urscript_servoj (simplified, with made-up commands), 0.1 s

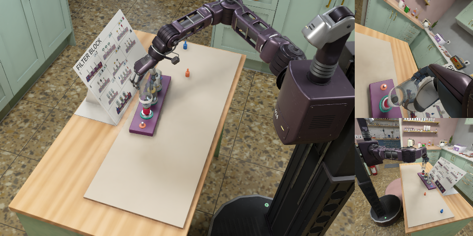R joints 106 69 -109 102 -98 50 -160, 512 -302 203, 0 0 -100, 95 30 0, 43, tips 12 11 104, 20 68 105, 5 67 105, -8 36 48, -18 35 43. Torso joints 685. Base. Camera 562 749 1168, -11 -67 -74, -99 13 4
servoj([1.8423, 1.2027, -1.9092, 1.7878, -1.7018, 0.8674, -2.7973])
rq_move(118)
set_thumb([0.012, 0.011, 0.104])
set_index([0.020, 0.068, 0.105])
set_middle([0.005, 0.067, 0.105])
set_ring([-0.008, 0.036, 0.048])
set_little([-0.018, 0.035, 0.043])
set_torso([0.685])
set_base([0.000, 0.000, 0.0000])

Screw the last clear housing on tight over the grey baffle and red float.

servoj([1.8400, 1.2142, -1.9090, 1.7858, -1.6922, 0.8722, -2.8269])
rq_move(166)
set_thumb([0.013, 0.024, 0.102])
set_index([0.019, 0.062, 0.105])
set_middle([0.005, 0.061, 0.104])
set_ring([-0.008, 0.035, 0.048])
set_base([0.000, 0.000, -0.0003])
